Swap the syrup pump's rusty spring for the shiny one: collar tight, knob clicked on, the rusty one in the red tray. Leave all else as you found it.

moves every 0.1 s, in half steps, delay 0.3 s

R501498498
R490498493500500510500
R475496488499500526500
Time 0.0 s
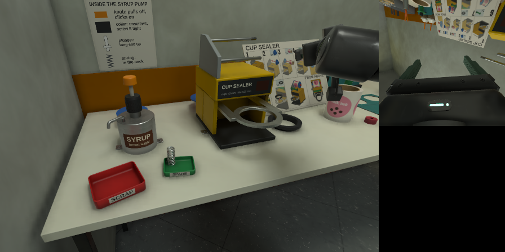C528 R584519391542507591412529538110e576426328

R456494480492498533500
R443492471485496533500
R435490468482496534500
R432490468480498533500
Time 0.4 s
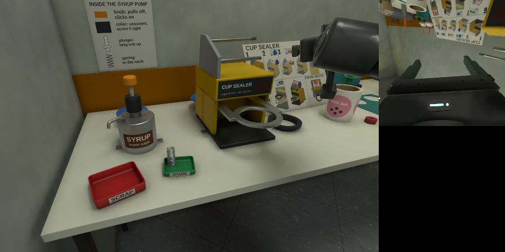C528 R579519388539516591408515537110e576423319

R434490470479498531500
R432490468479498531500
R432492468480498533500
R431492470479498534500
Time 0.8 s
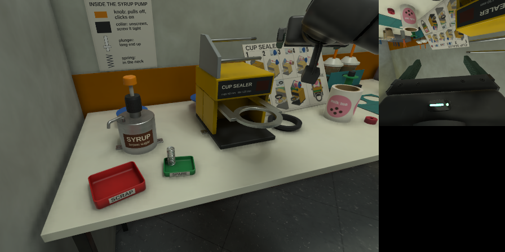C528 R564517382531538587406497534110e582417301

R431492473478500533500
R432494476477500530500
R430496479477500530500
R430496482477502530500
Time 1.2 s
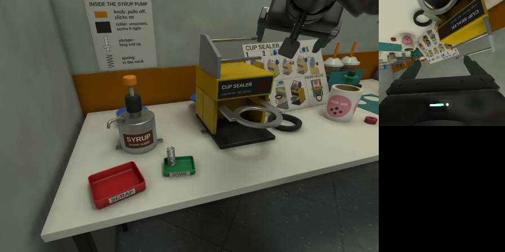C528 R551515376520555581408481535110e587415294

R429498483477502530500
R430500486477502530500
R429502488477504530500
R426502491475504529500
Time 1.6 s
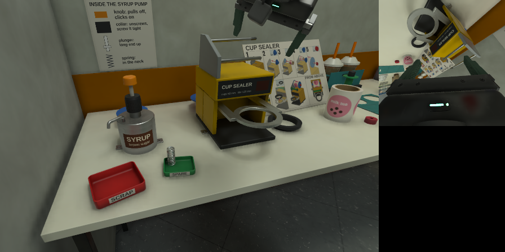C528 R533514371504573568416466541110e589415290

R427502494475502529500
R427504497475502529500
R428504499474504528500
R427506501474504528500
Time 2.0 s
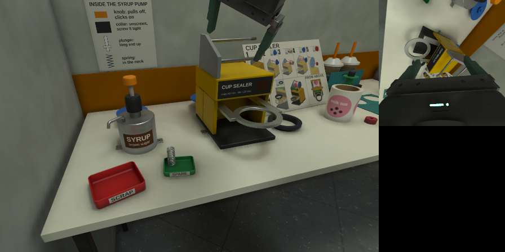C528 R516515369487583554426456551110e585415292

R426508503474504528500
R426508506472504527500
R435506507473510525500
R452504504475516522500
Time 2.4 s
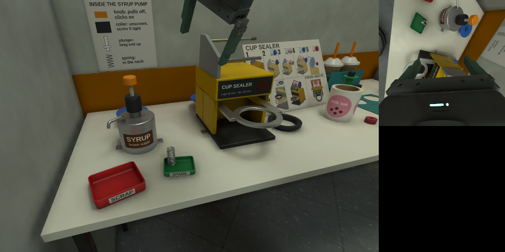C528 R500516369470588537438452562110e578417296

R473500501483514515500
R491498499493508507500
R501498498
hold
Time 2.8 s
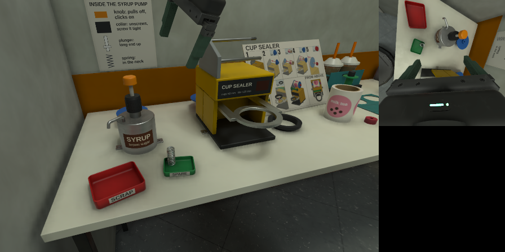C528 R488518370459588525451456575110e571420301

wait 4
R504498498
hold
hold
R500498500500502500468
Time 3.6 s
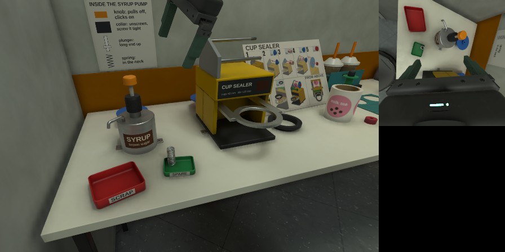C528 R488517370459588525453456576110e572419301

R488502507493512500500
R474506516484524499500
R457512529479530495500
R442514536478530490500
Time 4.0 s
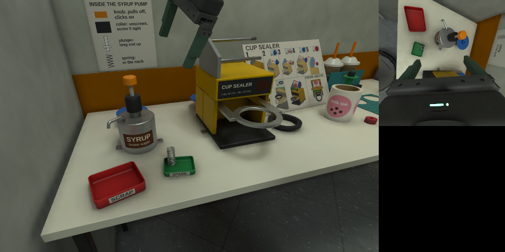C528 R488517370459588525454456577110e570420302

R438514538479528488500
R437514539480528487500
R437514539482528488500
R437514539483528486500
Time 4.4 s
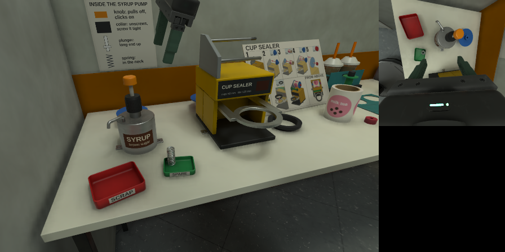C528 R479520376467592520469470590078e560425308

R438512538484528484500
R438516538484528484500
R447526532486528485500
R460534526488530485500
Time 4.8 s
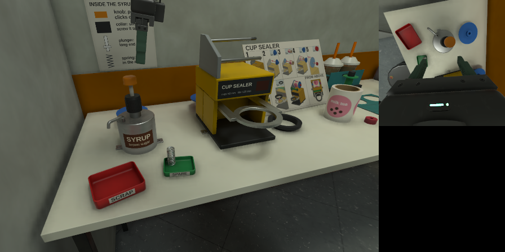C528 R463523386483598510490488599078e537443322

R478534514490532486500
R492530504494540491500
R500516500497566498500
R501502498500594500500
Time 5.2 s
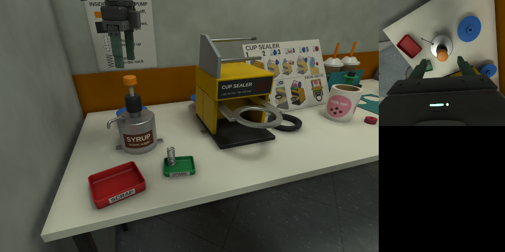C528 R453529392496600503509497600078e525460329

R503498499500606500500
R501500498499608502500
R503498499499610502500
R503498499500610500500
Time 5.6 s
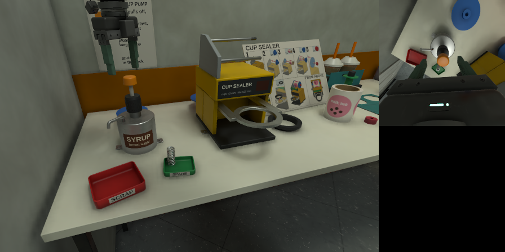C528 R452533393500600500556500583078e521467332

R503498499500610500500
R501498498500610500500
R501498498500608500500
R501498498500608500500
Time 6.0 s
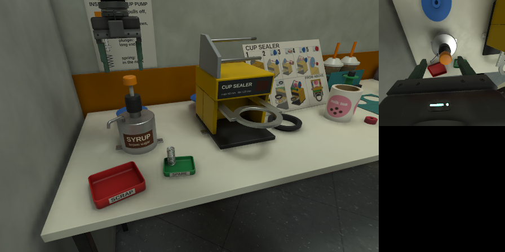C528 R452533393500600500599500514078e521467332

R503498499500610500500
R503498499500610500500
R503498499500610500500
R501498498502602501500
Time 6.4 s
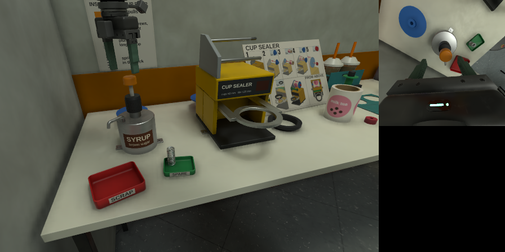C528 R451533393500600500570500429078e521467332

R501498498502562501500
R503498499500520500500
hold
R503500499500500500500
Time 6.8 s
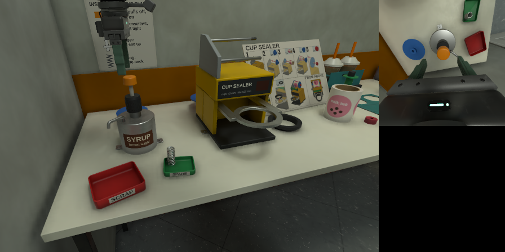C528 R452533393500600500501500400078e521467332

hold
hold
hold
R511510495500506500500
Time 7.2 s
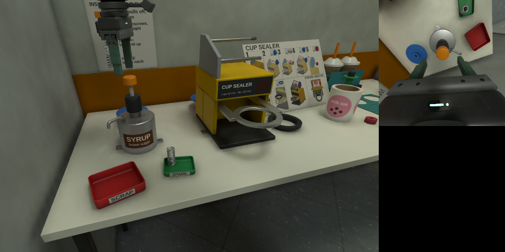C528 R452534393500600500497500400078e521467332

R517522492500512500500
R516534494500514500500
R509544497500516500500
R504550498500516500500
R504550498500514500500
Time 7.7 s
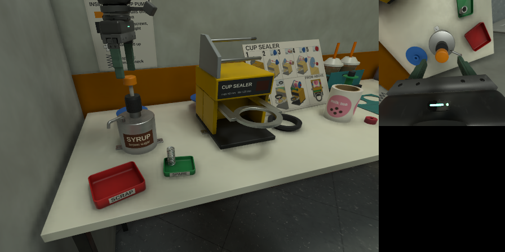C528 R453536392500600500492500400078e522465331

R504550498500514500500
R503548499502514501500
R500540500502514501500
R501528498500514500460
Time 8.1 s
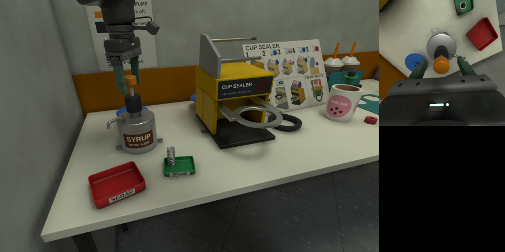C528 R454548392500600500480500402078e521467332

R503514499500510500460
R503504499499506502460
R501498498499504502460
R502498497500500500460
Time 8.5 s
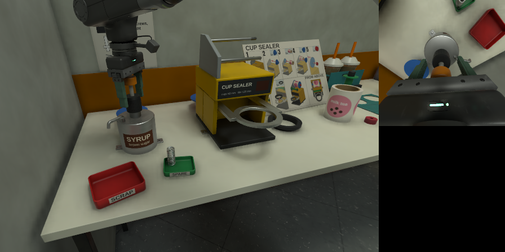C528 R454557392500600500469500405074e520469333

R502498497500500500490
R502498497500502500490
R502498497500502500490
hold
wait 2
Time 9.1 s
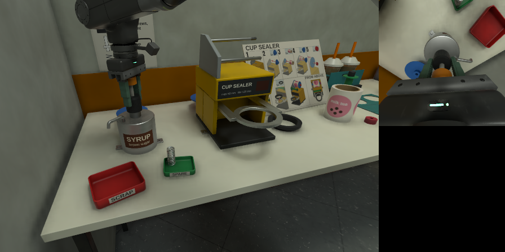C528 R454557392500600500468500405044e520469333

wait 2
R502498497500454500500
R502498497500408500500
R502498497500390500500
R502498497500388500500
R502498497500388500500
R502498497500390500500
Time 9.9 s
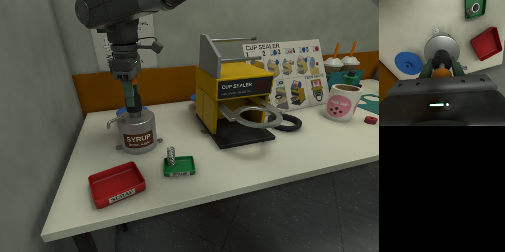C528 R455557392500600500510500401044e520469333

R502498497500390500500
R501498496500388500500
R502498497500388500500
R502498497500390500500
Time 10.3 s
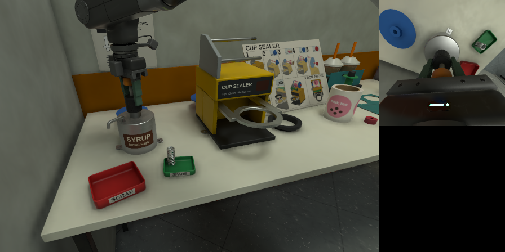C528 R454557392500600500586500450044e520469333

R502498497500390500500
R502498497500388500500
R502498497500388500500
R502498497500390500500
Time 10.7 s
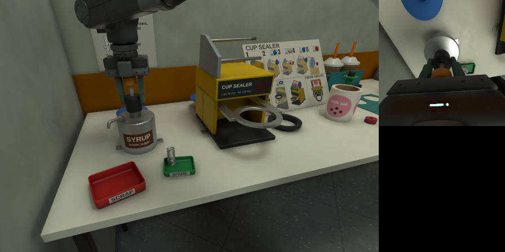C528 R454557392500600500595500530044e520469333

R502498497500390500500
R502498497500388500500
R502498497500388500500
R502498497500390500500
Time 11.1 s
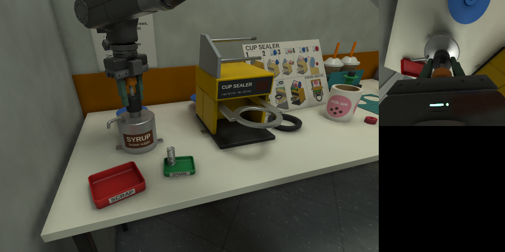C528 R454556392500600500551500586044e520469333

R502498497500390500500
R502498497500388500500
R502498497500388500500
R502496497500390500500
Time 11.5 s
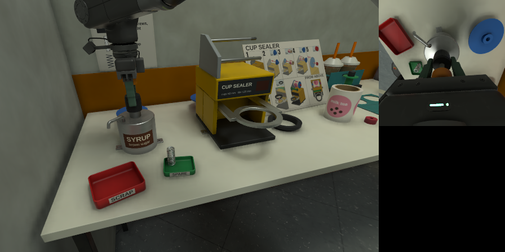C528 R454556392500600500460500592044e520469333

R502496497500390500500
R502496497500388500500
R502496497500388500500
R502496497500390500500
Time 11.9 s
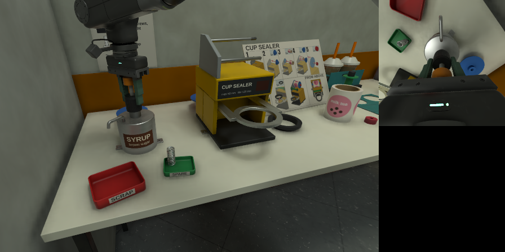C528 R454556392500600500409500542044e520469333

R502496497500390500500
R502496497500396500511
R502496497500432500500
R502498497500480500500
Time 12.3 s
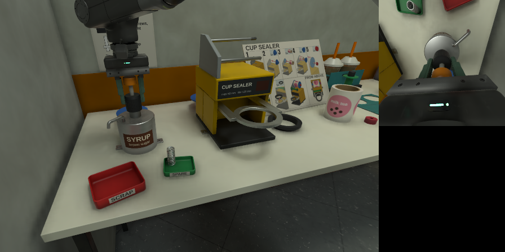C528 R454556392500600500413500452044e520469333

R502498497500540500500
R501498498500586500500
R500498500500604500500
R500498500500608500500
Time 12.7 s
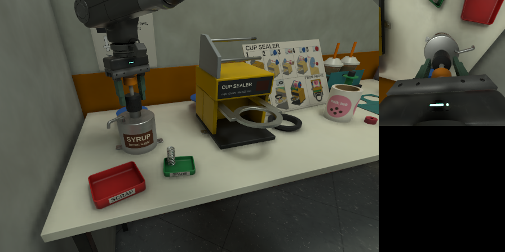C528 R455556392500600500426500432055e520469333

R503498499500610500500
R503500499500610500500
R503500499500610500500
R503498499500608500500
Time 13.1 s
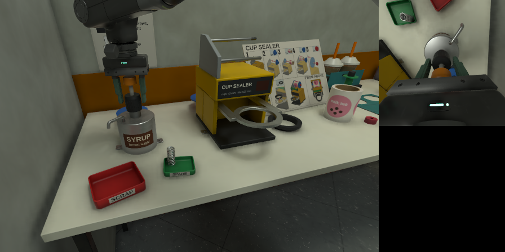C528 R454556392500600500401500515055e520469333

R501498498500608500500
R501498498500610500500
R501500498500610500500
R503500499500608500500
